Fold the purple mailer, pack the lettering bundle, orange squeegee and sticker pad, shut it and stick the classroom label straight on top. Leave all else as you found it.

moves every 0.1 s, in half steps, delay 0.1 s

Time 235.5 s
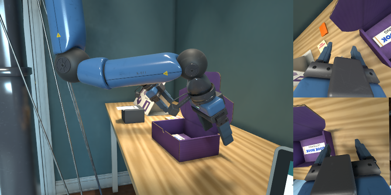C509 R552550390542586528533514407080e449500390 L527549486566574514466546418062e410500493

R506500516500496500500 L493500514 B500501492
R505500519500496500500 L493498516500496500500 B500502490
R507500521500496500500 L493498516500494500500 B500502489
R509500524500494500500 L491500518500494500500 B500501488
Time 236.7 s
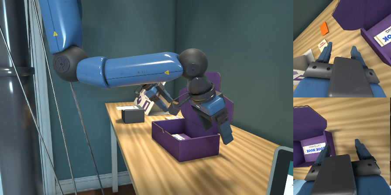C509 R552550391542587528534514407080e449499387 L526549487566573515467546418062e409500496

R513500538500492500500 L487500531500490500500 B500503479
R515498540500490500500 L485500533501490502500 B500503478
R516498541500490500500 L483500532501490502500 B500503478
R514500543500490500500 L484500534500490500500 B500503477
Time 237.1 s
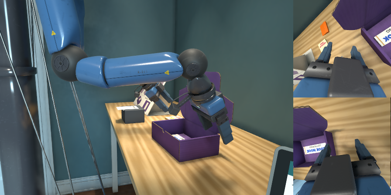C509 R552550391542586528534514407080e448499386 L526549488566574515467546418062e410499497

R516500544500490500500 L484498534500490500500 B500503477
R516500544500490500500 L484498534500490500500 B500503476
R516498544500490500500 L482500535500490500500 B500503476
R517498546500490500500 L482500535500490500500 B500503476
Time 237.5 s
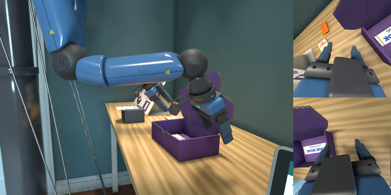C509 R552550392541587528535514407080e448498386 L526549488566574515467546418062e410499498

R517500546500490500500 L482500535500490500500 B500503476
R515500547502490499500 L484500537500490500500 B500504476
R517498546502490499500 L484498537502490499500 B500504476
R517498546500490500500 L481500537502490499500 B500503476
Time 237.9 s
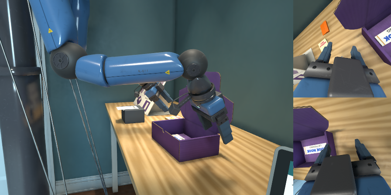C509 R552550392542586529535514407080e448497385 L526549489566574515467546417062e410498500

R514500545500490500500 L482500535500490500500 B500503476
R516498544500490500500 L484498534500488500500 B500503476
R516500544501490502500 L481500534500488500500 B500503476
R516500544500490500500 L482500535500490500500 B500503476
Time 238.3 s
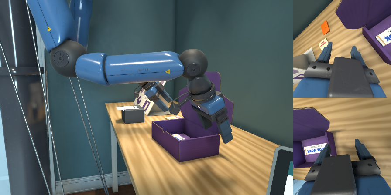C509 R552550393541587528535514407080e449496385 L526549489566574516468546417062e410498501

R516498544500490500500 L484500534500492500500 B500503477
R514498543500490500500 L483500532500490500500 B500503478
R515498540500490500500 L484500531500490500500 B500503478
R515500540502490499500 L484500531500490500500 B500503478
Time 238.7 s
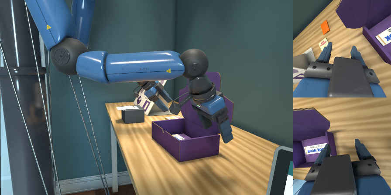C509 R553550393541587529536514408080e449494385 L525549489566574516468546417062e410497501

R513500538502492499500 L486500530500492500500 B500503479
R512498537500492500500 L487498529500492500500 B500503481
R511500535500492500500 L486498527500492500500 B500503482
R512500534500492500500 L486500527503492500500 B500502482
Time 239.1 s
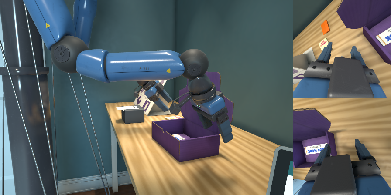C509 R553550394541586529536514408080e449493385 L525549490566574516469546417062e410496502

R511498532500492500500 L488500526503492500500 B500502482
R510498531500494500500 L488500523500494500500 B500502484
R509500526500494500500 L489500522500494500500 B500502485
R510498525500494500500 L489500522500494500500 B501502486
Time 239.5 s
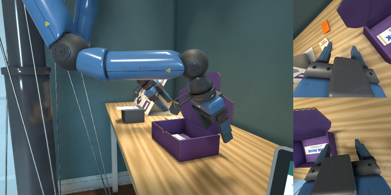C509 R553550394541586529536514408080e449492385 L525549490566574516468546417062e410495502

R509498524500494500500 L490498519500494500500 B500502487
R508500522 L493500516500494500500 B500502488
R507500521500496500500 L494500515 B500501489
R505500519500496500500 L493500514500496500500 B500501491
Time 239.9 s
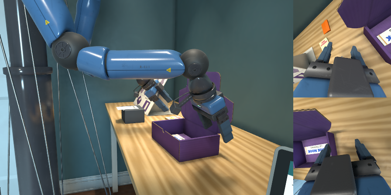C509 R553550394541586529536514408080e450490386 L526549490566574517469546417062e411494502

R506500513500496500500 L493500511 B500501493
R503498510 L495500509500498500500 B500501494
R503498510500498500500 L496500508500498500500 B500501494
R502500509 L497498505500498500500 B500501495
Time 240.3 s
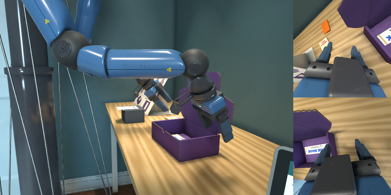C509 R553550394541587529536514408080e450490386 L525549490566574516469546417062e411493501

R501500504 L498498504
R500500503
hold
hold
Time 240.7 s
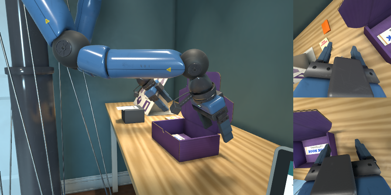C509 R553550395541587529536514408080e450489386 L525549490566574516469546417062e411493501

L501500504501500502532
L509506524509494514500
L523514546514492527500
L545524567515502540500
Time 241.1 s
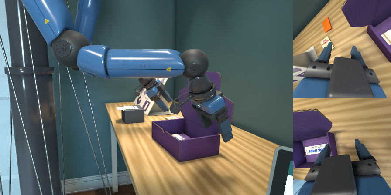C509 R553550394541586529536514408080e450489386 L527550494560577521467548418062e413494500

L562530576508514548500
L574530568498532548500
L580526556491546546500
L581518548490554542500
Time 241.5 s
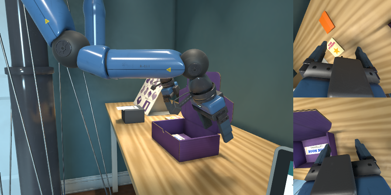C509 R553550394541587529536514408080e450489386 L541557509534593516440534428094e437500492

L580512540491558539500
L580506535494560534500
L579502533499560530500
L564498530501552523500
